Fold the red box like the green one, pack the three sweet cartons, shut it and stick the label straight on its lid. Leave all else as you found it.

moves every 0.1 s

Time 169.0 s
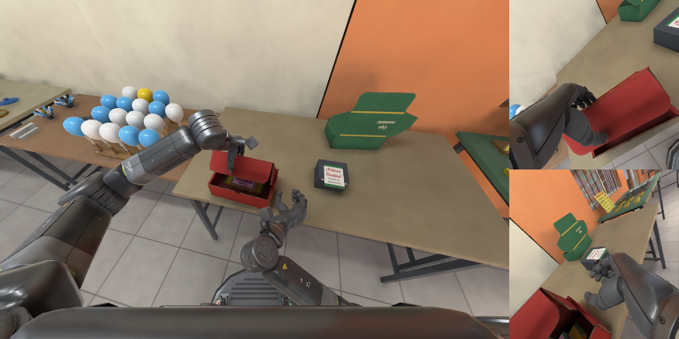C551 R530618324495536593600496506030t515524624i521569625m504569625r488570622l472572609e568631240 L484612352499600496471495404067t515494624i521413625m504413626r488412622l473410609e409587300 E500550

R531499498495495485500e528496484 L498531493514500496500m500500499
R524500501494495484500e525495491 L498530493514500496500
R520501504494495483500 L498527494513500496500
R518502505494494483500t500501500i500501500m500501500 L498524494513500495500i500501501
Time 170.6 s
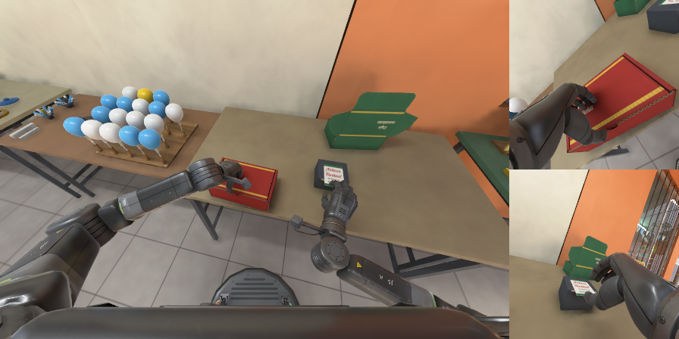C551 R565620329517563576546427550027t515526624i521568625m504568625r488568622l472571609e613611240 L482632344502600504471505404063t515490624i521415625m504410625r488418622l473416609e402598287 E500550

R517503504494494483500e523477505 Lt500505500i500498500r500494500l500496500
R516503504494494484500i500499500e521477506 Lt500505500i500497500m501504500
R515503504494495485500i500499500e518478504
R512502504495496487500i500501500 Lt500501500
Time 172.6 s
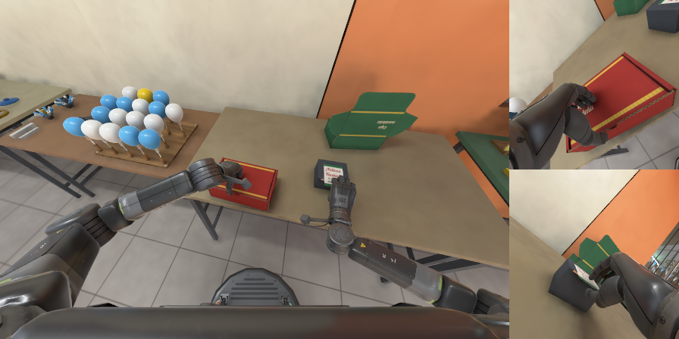C551 R578636344530563571514423563019t515531624i521564625m504565625r488564622l472566609e619604246 L482633344501600504471504404068t515495624i521412626m504412626r488412622l473412609e402598287 E500550

R502502509t500506498i500495499m500497499 Lm501503499
R501501503t500499500i500499500m500498500
Ri500501500 Lm500502500
Rt500498501i500499500m500499500r500497500l500498500
Rt500503500i500496500m500495500r500495500l500496500 Li500501500m499501500
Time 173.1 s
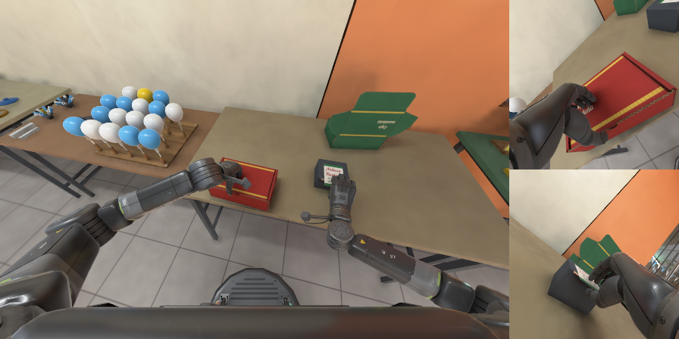C551 R578636346530564571514423563017t515531624i521562625m504563625r488563622l472566609e619604247 L482633344501600503471504404067t515495624i521412626m505414625r488412622l473412609e402598287 E500550

Rt500504500r500495500l501496500 Lm499500500
Rt500504500i500496500m500496500r500495500l501496500
Rt500503500i500496500m500495500r500495500l500496500
Rt500503500i500496500r500495500l500496500 Lm500499501
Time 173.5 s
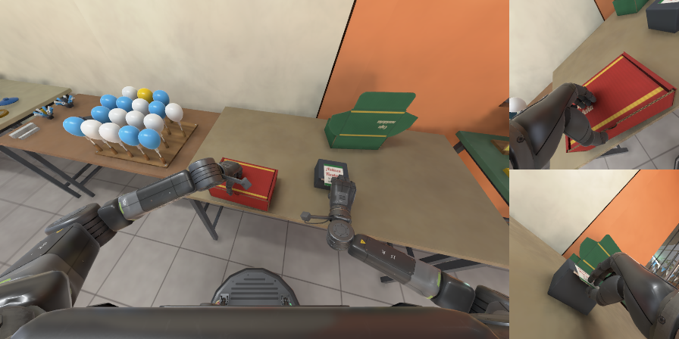C551 R578636346530564571514423563007t515535624i521557625m504557625r488556622l473560609e619604247 L482633344501600503471504404067t515495624i521412626m504414625r488412622l473412609e402598287 E500550

Rt500504500i500501500m500495500r500495500l500496500
Rt500505500i500501500m500499500l500496500
Rt500503499i500497499r500496500l500494500
Rt501508497i500494498m500497498 Lm499499500
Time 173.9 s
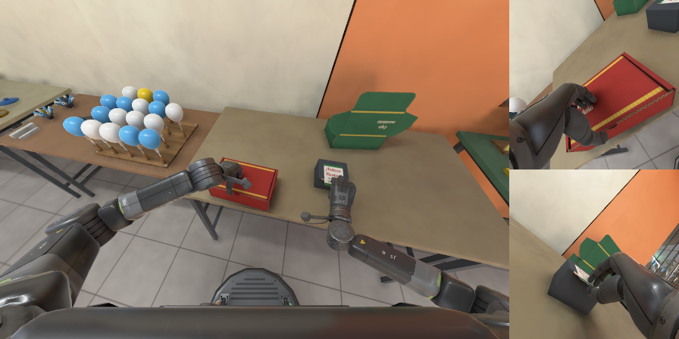C551 R578636346530564571514423563005t515536625i521557626m504556626r488551622l472555609e619604247 L482632344501600503471504404067t515495624i521412626m504413625r488412622l473412609e402598287 E500550

Ri500494498
Rr500498499l500498500 Lm499498500
Ri499495499
Lm500498501
Rt500508498i499494499m501496499
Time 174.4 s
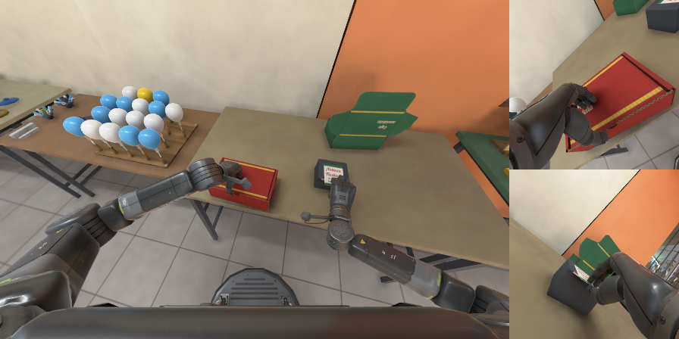C551 R578636346530563571514423562003t515538624i521555626m504555625r487550622l472551609e619604247 L482633344501600503471504404067t515495624i521412626m504413625r488412622l473412609e402598287 E500550

R500501500i500494498 L499501501t500497500i500502500m500501501r500502500
R499497499t501510497i500493498r501498499 L499496501t500496500i500501500m500501500
R499490498t501511496i500493497m500496498 L499489501t500490500i500504500m500503500r500505500l500503500
R499480497t501511496i499491497m500496498r501497499l500499500 L500484501t501483499i500508500m500505499
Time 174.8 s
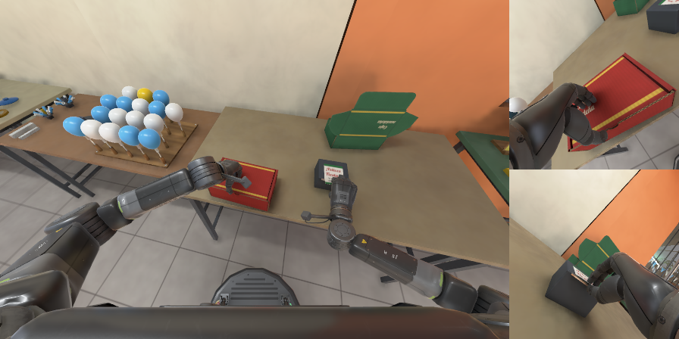C551 R578634346530563571514423563000t515540623i521554626m504553625r488550622l472551609e620603247 L482630344501600503471503404061t515490624i521414626m504414625r488415622l473413609e402597287 E500550

R498471496 L500484501500501500500t501483498i500510499m500506499r500505500l500505500e499490508
R498467497r500498499 L499487503t500501500i500502500m500504500
R497466498m500497499 L497490506499501501500t499501500i500501500m500501500r500505500l499505500
R491466498501501500500e502495508 L496493509498502501500t499498500i500503500m500502500
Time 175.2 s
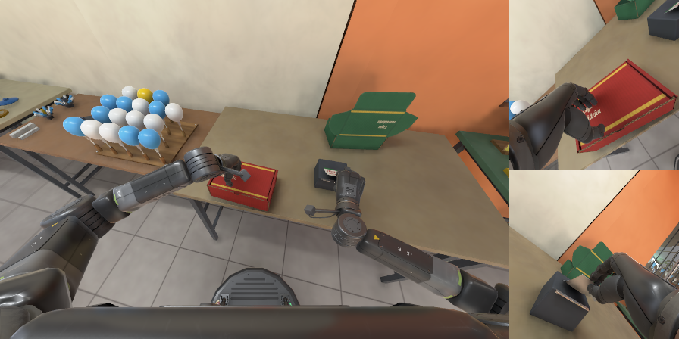C551 R577620344530564571514423563000t515542623i521552625m504553625r488547620l472550609e623599248 L481624345501600502470503405046t516481624i521421625m504419625r488420622l473419609e402594291 E500550

R482468498502501499500r500501500 L495494511498504501500t499499500i500505500m500504500r500504500l500504500
R468477500504501499500 L493497513498504501500m500504500r500504500l500503500
R456488501505501499500 L493499514498504501500t500499500i500504500m500504500r500505500l500505500
R450496501506501498500e456537519 L493499515498504501500t500498500i500504500m500504500r500505500l500504500
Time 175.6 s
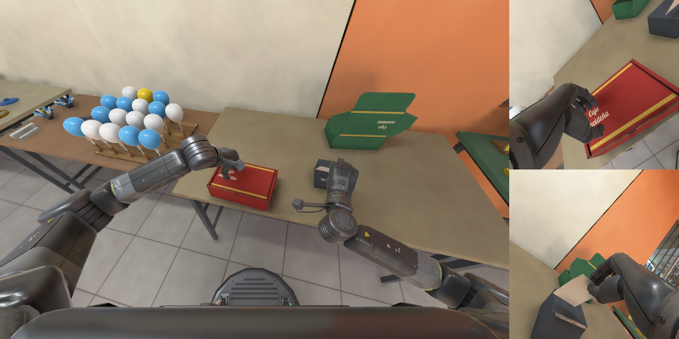C551 R564610344532560573514420559000t515542623i521552625m504553625r488548620l472550609e614608254 L479622350499600499464499407039t515479624i521426625m504424625r488425622l472423609e401591293 E500550

R448500502506501498500e454533519 L493499515498504501500i500505500m500504500r500505500l500506500
R447502502507501498500e451530518 L494499515498505501500t500498500i500504500m500504500r500504500
R448502502507501498500e451524516 L494500514497505501500t500498500i500505500m500504500r500505500l500505500
R448502502506501499500e451519515 L494499515497504501500t500497500m500504500r500504500
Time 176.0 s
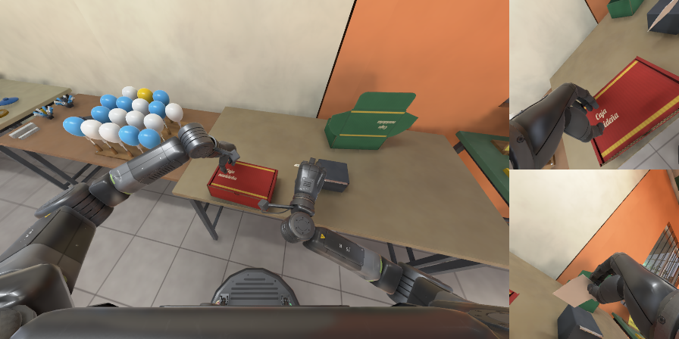C551 R542609345535551578513414550000t515542623i521552625m504553625r488548620l472550609e593620261 L476622357497600495458495409031t515476624i521432625m504429625r488431622l473430609e402588295 E500550

R448502502506500499500e451515515 L493499515498504501500i500505500m500504500r500505500l500505500
R448502502506500498500e452511514 L493499515498504501500t500497500i500504500m500504500r500504500
R448502502506501498500e451507513 L494499514498504501500t500495500i500505500m500504500r500505500l500505500
R448502502506501499500i500492497r500501500e451504512 L494499515498505501500t500492500i500504500m500504500r500504500l500504500
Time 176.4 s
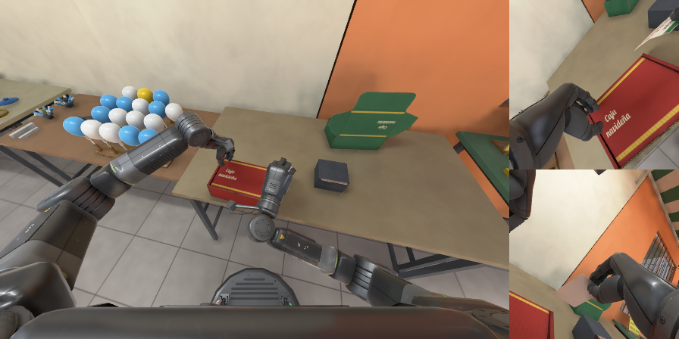C551 R520609346538543582511410542000t515542623i521552625m504553625r488548620l472550609e572626267 L473621363495600492453491412022t515473624i521438625m504434625r488437622l473435609e403585297 E500550

R448503502506501499500e451501511 L494499515498505501500t500495500i500505500m500506500r500505500l500505500
R448502502506501498500e451498511 L494499514497504501500i500504500m500504500r500504500l500504500
R451501501506500499500e456493514 L494499513498504502500t500497500m500504500
R470501500503500499500e474493511 L496500508m500504500
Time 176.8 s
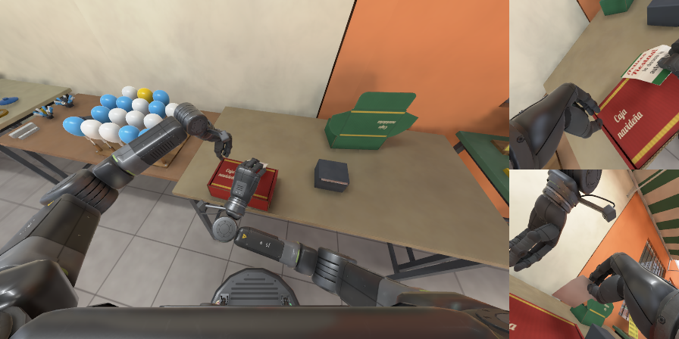C551 R498609346540534585510406533000t515541623i522552625m504553625r488549620l472550609e551624272 L470620369493599488447486416011t515467624i521443625m504439625r488442622l473440609e406582300 E500550

R490501500501500500500 L500500503500501500500t500497500
Lt500499500i500501500m500499500
L501501499t500493498i500504498m500501499
Lt500501500i500501500m500500501
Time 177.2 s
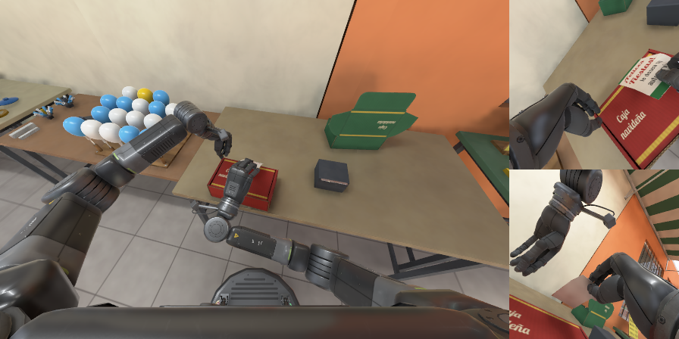C551 R495609346540534585510406532000t515541623i522552625m504553625r488549620l472550609e549624273 L470620370493599488446486417006t515464624i521444625m504441625r488442622l473440609e406582301 E500550

Lt500495499i500502499m500502500
R502501500t501508497m500496498 Lt501491497i500504499m500503499
Lt501487496i500506498m500504498
Lt500504501i500497501m500499500
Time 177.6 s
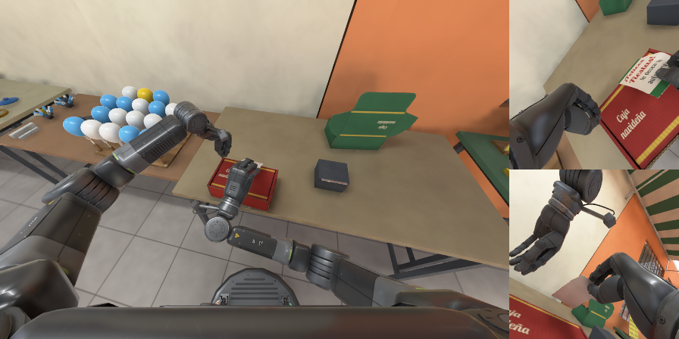C551 R495609346540534585510406533000t515541623i522552625m504553625r488549620l472550609e549624273 L470620370493599488446486417000t516457622i521447624m504445624r488442622l473440609e406582301 E500550

R501501499 Lt500504502i500499501m500499501
Lt500506503i500497501
Lm500500501
R500504499
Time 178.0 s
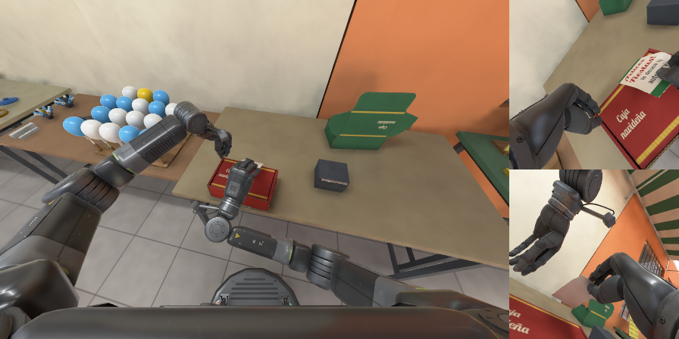C551 R495609346540534585510406533000t515541623i522552625m504553625r488549620l472550609e549624273 L470620370493599488446486417005t515463625i521443625m504443625r488442622l473440609e406582301 E500550

R500510499e502499503
R500514498e502498505
R500514498e502498504
R499514498e501498504
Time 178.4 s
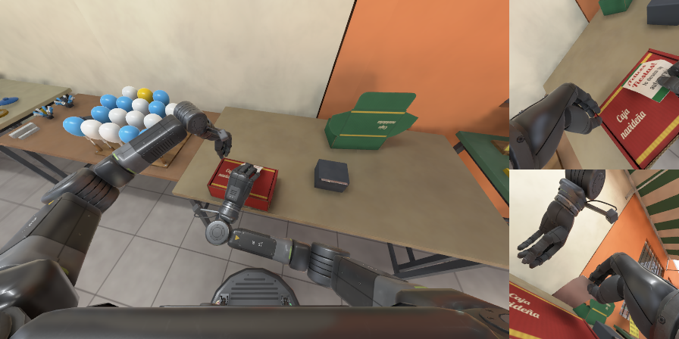C551 R495615346540534585510406533000t515541623i522552625m504553625r488549620l472550609e550623274 L470620370493599488446486417005t515463625i521443625m504443625r488442622l473440609e406582301 E500550

R500515499t501508498i499492496e501498504
R500515498499500500500e501498503
R500514498497500501500e500499502
R499513496495500502500e500499503 L510503496
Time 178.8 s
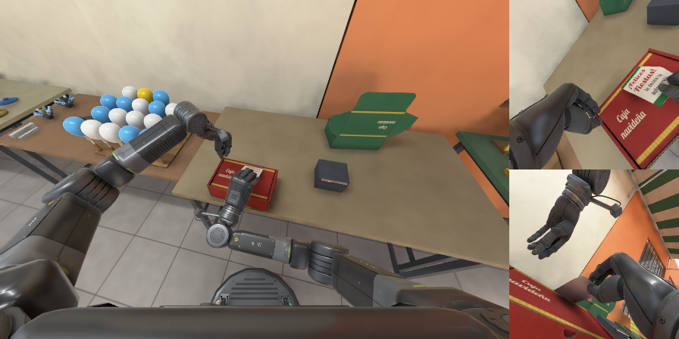C551 R495621345540536584511407535000t515541623i522552625m504553625r488549620l472550609e550622276 L470620370493599488446486417005t515463625i521443625m504443625r488442622l473440609e406582301 E500550

R499512495493500502500e501498505 L526506490
R499511494490500503500e501498503 L538508486
R499510495487500504500e501499501 L542509485
R499509495485500505500 L541510484
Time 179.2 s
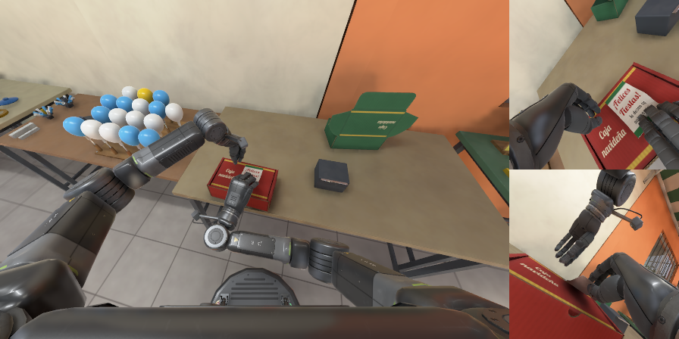C551 R494626343538551577515414550000t515541624i522552625m504553625r488549620l472550609e550622277 L486623364493599488446486417005t515463625i521443625m504443625r488442622l473440609e413585303 E500550

R500507497484500505500e501499502 L541509484
R500505498487500504500e501497505 L536511486
L526513490
R500502499 L514515494
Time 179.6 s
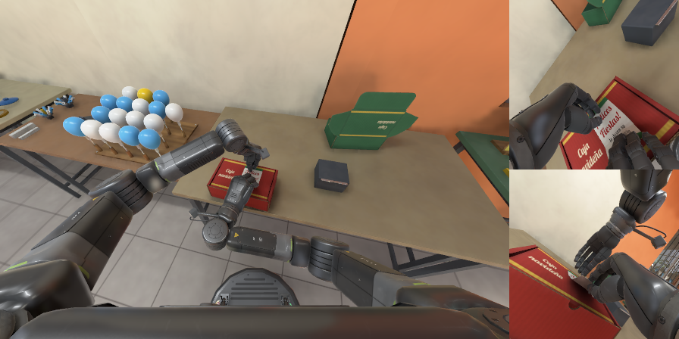C551 R493628342535563569518423561000t515541624i522552625m504553625r488549621l472550609e550621278 L499628359493599488446486417005t515463625i521443626m504443625r488442622l473440609e422589305 E500550

L505514498
L501511499
L500506500
hold
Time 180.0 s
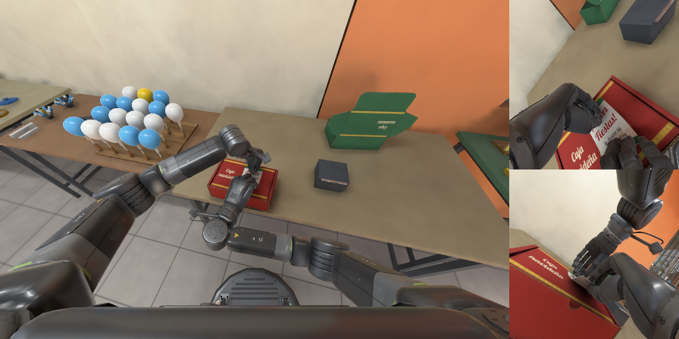C551 R494628342535563569518423561000t515541624i522552625m504553625r488549621l472550609e550621278 L500632359493599489446486417004t515463625i521444625m504444625r488442622l473440609e423591304 E500550

L500502499
Lm500499500
Rt500504498i499496498m500498499
Rt500501500i500501500m500499500 Li500499500
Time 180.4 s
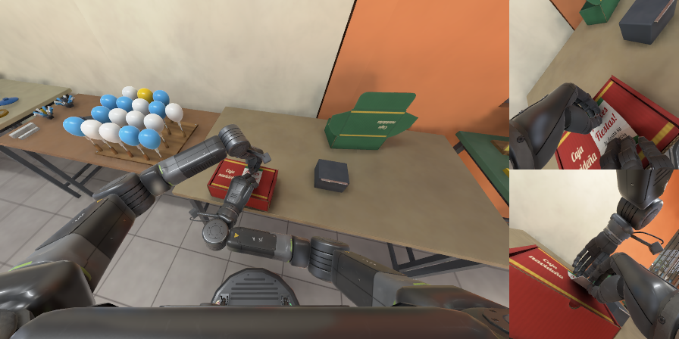C551 R494628342535563569518423561000t515540624i521552625m504553625r488549621l472550609e550621278 L500632359493599489446487417005t515463625i521444625m504443625r488443622l473440609e423591304 E500550

Rt500499500m500501500r500501500l500501500
Rt500498500i500502500m500502500r500502500l500502500
Rt500498500i500502500m500503500r500503500l500503500
Rt500497500i500503500m500503500r500504500l500504500 Li501499500
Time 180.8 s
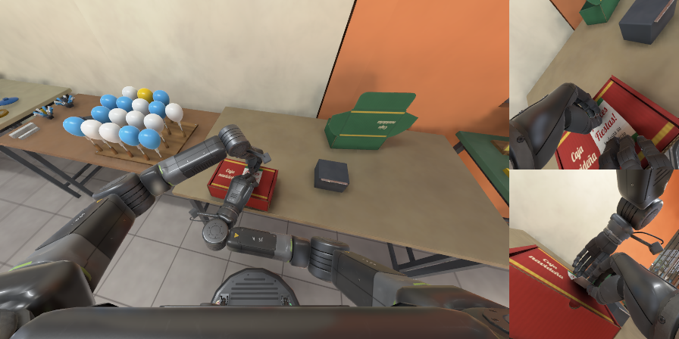C551 R494628342535563569518423561001t515538624i521554625m504555625r488552621l472552609e550621278 L500632359493599489446487417005t515463625i521444625m504443625r488442622l473440609e423591304 E500550

Rt500496500i500503500m500504500r500504500l500504500 Li501498501
Rt500496500
Rt500496500 Li500498501
hold
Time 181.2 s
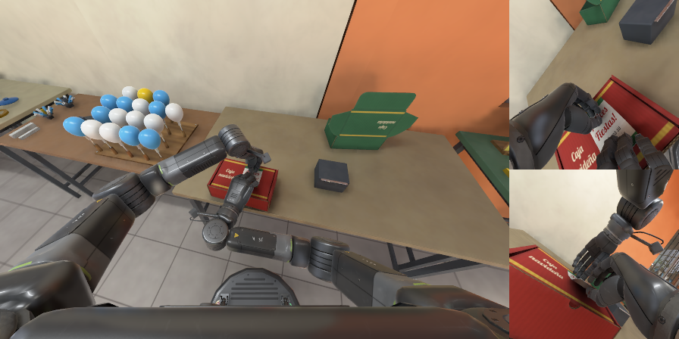C551 R494628342535563569518423561009t515534624i521557625m504558625r488555621l472556609e550621278 L500631359493599489446487417005t515463625i521444625m504443625r488443622l473440609e423591304 E500550

R499501496499500500500i500501500
R497500489
R495500482499500501500
R493501476498500501500t500501500 Li500497501
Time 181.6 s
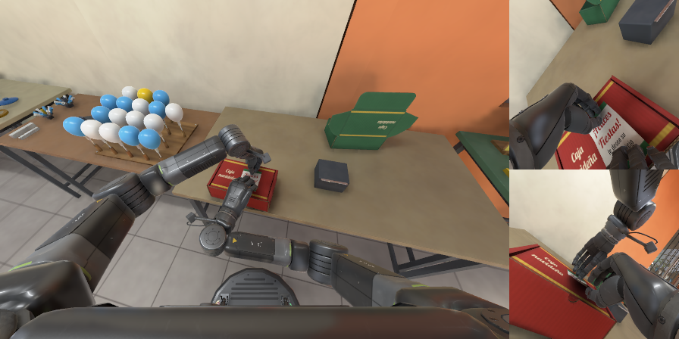C551 R492628336535565568519424562010t516533624i521557625m504558625r488555621l472556609e549622276 L500632359493599488446486417004t515463625i521445625m504443625r488443622l473440609e423591304 E500550

R494501480e496501497
R497501490499500500500i500501500m500501500r500501500l500501500e499495509 Li500496501
Ri500502500m500502500r500505501l500507500e501491516
R499502495499500500500m500501500
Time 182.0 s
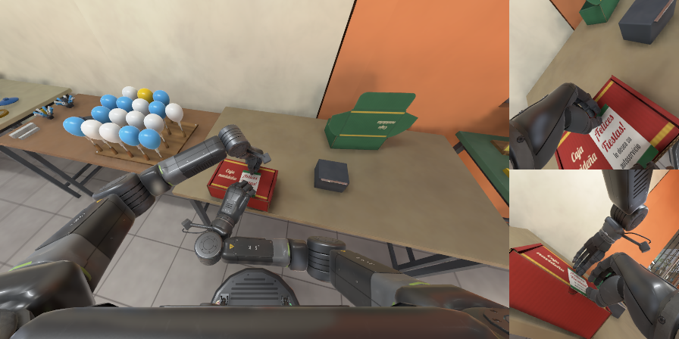C551 R491628332534565567519425563010t516534624i521559625m504560625r488558621l472560609e548621278 L500632359493599488446486417005t515463625i521444625m504443625r488443622l473440609e423591304 E500550

R495504483498500500500i500501501e494506487
R492511478497501500500t499500501i500501501r500502500e490512475
R492520485498502499500
R494528494498503498500 Li500496502
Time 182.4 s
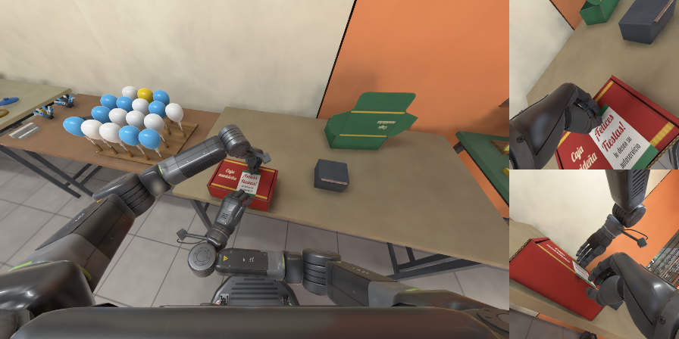C551 R488634325536567564519427566011t515534625i521560625m504560625r488560621l472563609e545624271 L500632359493599488446486417005t515463625i521443625m504443625r488443622l473440609e423591305 E500550

R494532498498503498500e489499496
R496527502498502498500e491496504 L499502497
R500517508e496496507 L496503489i500495501
R502507509 L495504482
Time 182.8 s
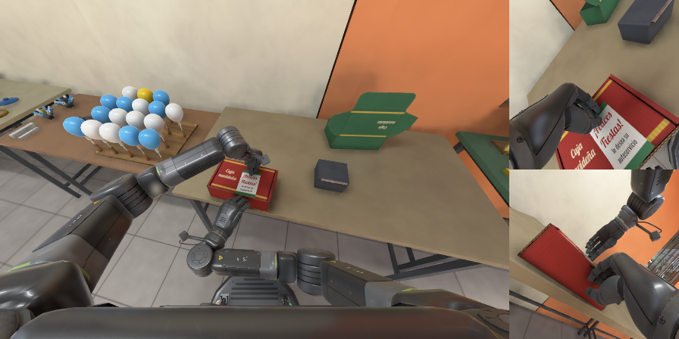C551 R487644327540568562519428567011t515534625i521560625m504560625r488561621l472563609e541623271 L499631356493599489446487417007t515463625i521440627m504443625r488443622l473440609e421591304 E500550

R502503504 L494504479i500499500
L494504479
R501501500500501500500 L494504479499500501500i500501499
L494504479i500502499
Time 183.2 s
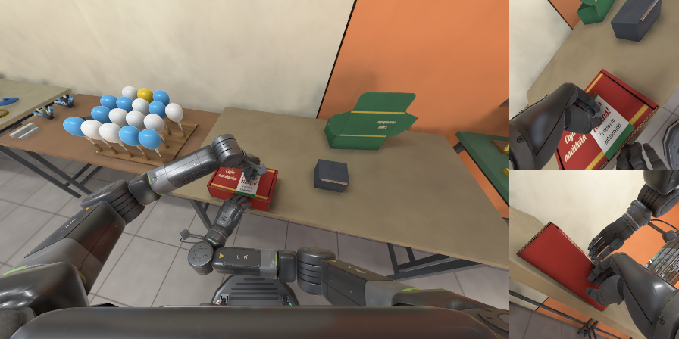C551 R487644328540568561520428567011t515534625i521560625m504559625r488561621l472563609e541623272 L496632348493599489446487417006t515463625i521441626m504443625r488443622l473440609e417593300 E500550

R500501500500500500500 L494504479
Rm500501501 L494503479i500501500
L494503479i501501500
L495503483i501501500
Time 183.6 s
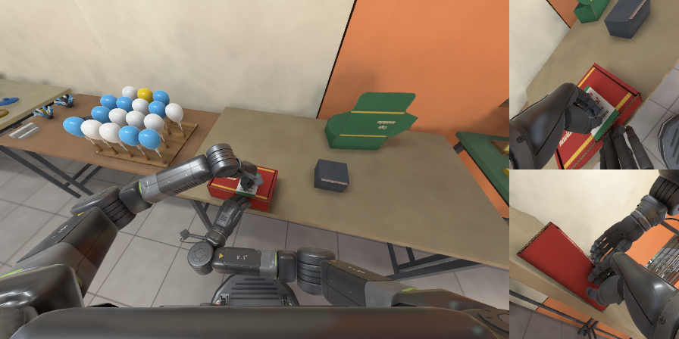C551 R487644328540568562520428567011t515534625i521560625m504560626r488561621l472563609e541623272 L494632340493599489447487417006t515463625i521442625m504443625r488443622l473440609e412595297 E500550

Rm500501500
L500503497i500501500
L500503498
hold
Rm501502500 L500497500
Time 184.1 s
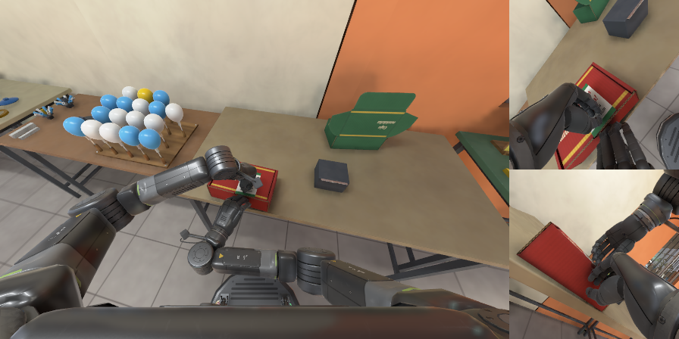C551 R487644328540568562520428567011t515534625i521560625m504560625r488561621l472563609e541623272 L493632338493599488447486417005t515463625i521443625m504443625r488443622l473440609e411595296 E500550

L501486504e501490508
R500497498499499501500 L504481515499501501500
R499489492498496502500 L509488532499502501500
R499483491496493504500m499500501e513504497 L512497544498503501500
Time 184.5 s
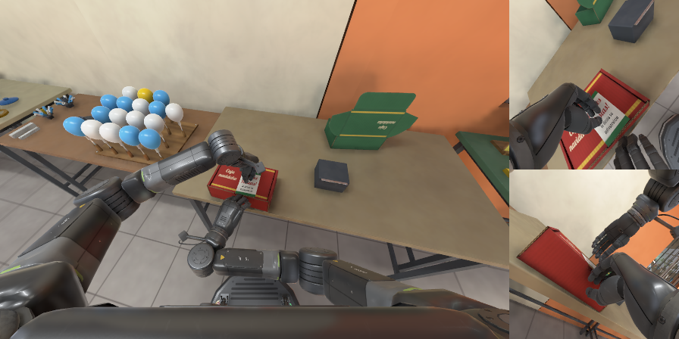C551 R486640325536570562518430569012t515534625i521560625m505561625r488561621l472563609e543623272 L496626348491599487445484418005t515463625i521444625m504443625r488443622l473440609e415590301 E500550

R502481497494490507500m499499500 L513501548498504501500
R504480503493488508500 L513501548499504501500
R504479505493486508500 L512501547499504501500
R505479508492486508500 L512504546499503501500
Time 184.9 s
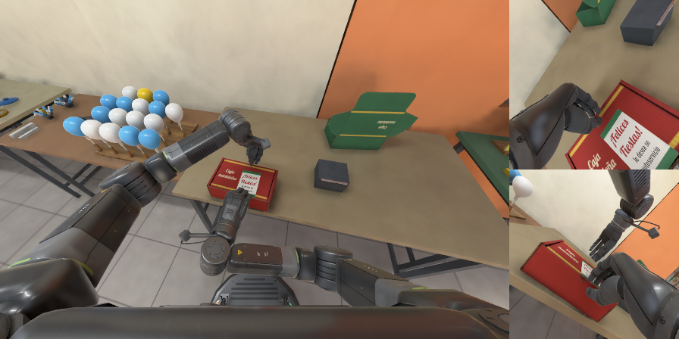C551 R487632326516580558512440579011t515534625i521560625m504560625r488561621l472563609e552624273 L500626368489598484440480422005t515463625i521444625m504443625r488443622l473440609e428585309 E500550

R507482513491488507500 L511509541499503501500
R508486519492491506500 L508516531500503501500
R508493524493496504500e513492514 L503523515
R507500524495499502500 L500525502
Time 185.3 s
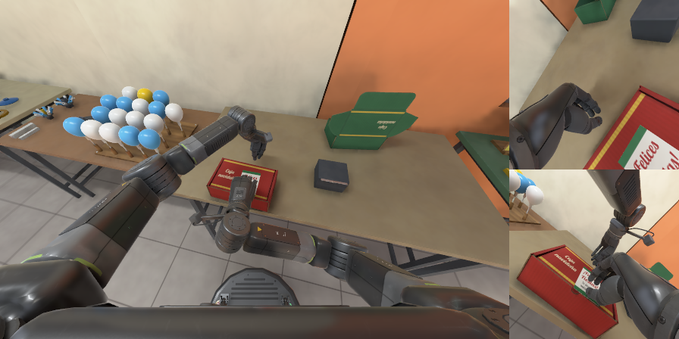C551 R489627335504587549508450587011t515534625i521560625m504560625r488561621l472563609e560622278 L503634379487598483438479424005t515463625i521444625m504443625r488443622l473440609e440582312 E500550

R505507518496500500500 L498521493
R504511511 L497513492
R502509504499500500500 L498506495
R501508500
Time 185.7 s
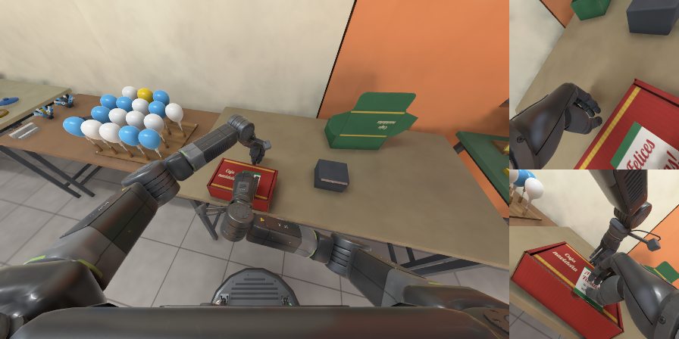C551 R491630339504588546507453588011t515534625i521560625m504560625r488561621l472563609e562621279 L502638377487598484438479424005t515463625i521444625m504443625r488443622l473440609e439586310 E500550

R500508499
R501507501t500499500
R502506506
R504505510t500495501
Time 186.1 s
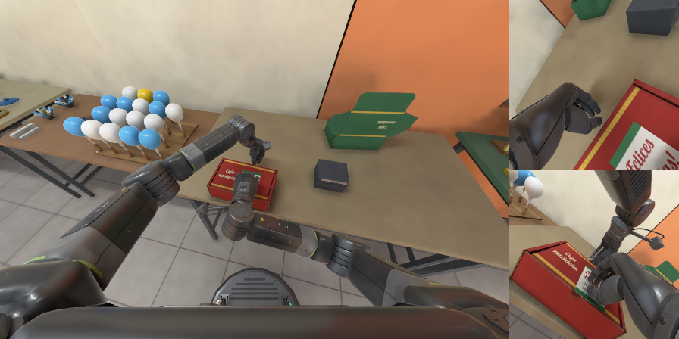C551 R491632341504588547507453588007t515538623i521560625m504560625r488561621l472563609e562621279 L502638377487598484438479424005t515463625i521444625m504443625r488443622l473440609e439586311 E500550

R505504512t500493501
R505504512t499492501
R504504511t499492502
R503504509
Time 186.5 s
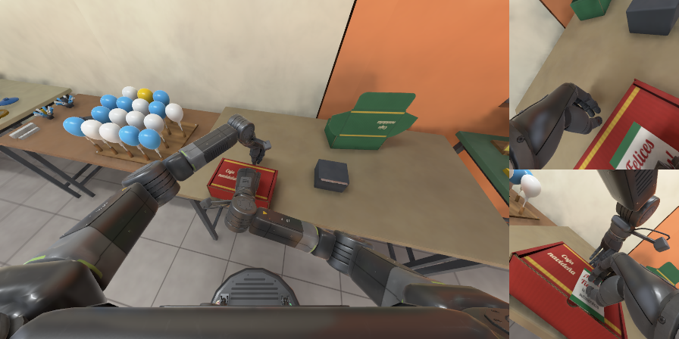C551 R492631345503588547507453588010t516535624i521560625m504560625r488561621l472563609e563620281 L502638377487598484438479424005t515463625i521444625m504443625r488443622l473440609e439586311 E500550

R503504506t498493502
Rt498493502
hold
hold
R504506506t497493501 L498495501
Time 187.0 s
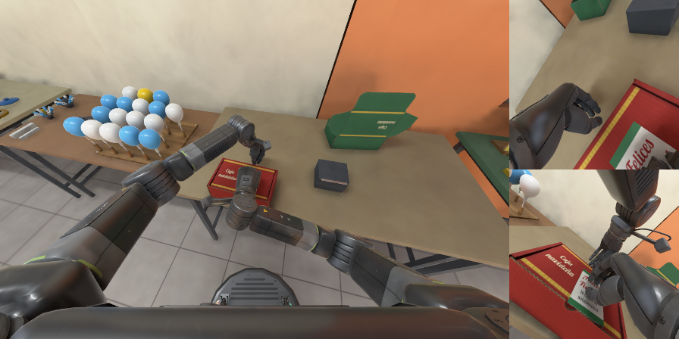C551 R492631346503588547507453588011t516534624i521560625m504560625r488561621l472563609e564620281 L502638377487598484438479424005t515463625i521444625m504443625r488443622l473440609e439586311 E500550

R506506513e505496506 L496489503
R507506516e506495508 L495486505
R507507516 L495487505
R507507516 L495487504
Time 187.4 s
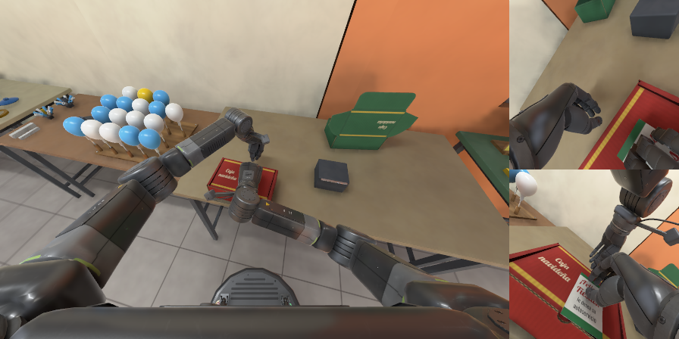C551 R494631352503588547507453588012t515534624i521560625m504560625r488561621l472563609e565618284 L500632378487598484438480424005t515463625i521444625m504443625r488443622l473440609e438583312 E500550

R507507517t497494502 L495487504
R507507516 L496486505
R506507515 L496487504
R505507510500500499500 L497493502
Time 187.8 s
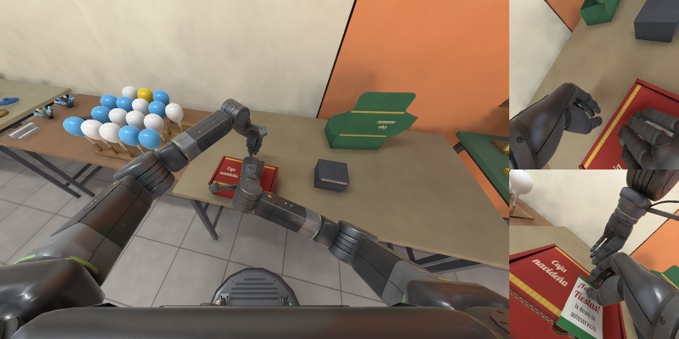C551 R496630358503588547507453588011t514534625i521560625m504560625r488561621l472563609e566616286 L498626380487598484438480424005t515463625i521444625m504443625r488443622l473440609e436580313 E500550

hold
Rt499493501
Rt499493501
R503507502 L499499501t500501499i500498500m500499500r500499500l500499500
R504506506500499499500t499493501 L492490503e493491502
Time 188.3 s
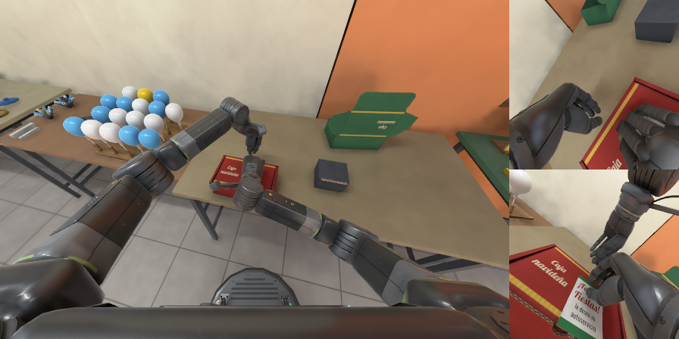C551 R496630359503588547507453588012t514533624i521560625m504560625r488561621l472563609e566616287 L498625380487598484438479424005t515463625i521443625m504443625r488442622l473440609e436580313 E500550

R506506512500497499500 L485480505t500502500m500498500r500498500l500498500
R506506515 L481476505t500502500i500498500
R506506514t499495501 L482477504
L488486503
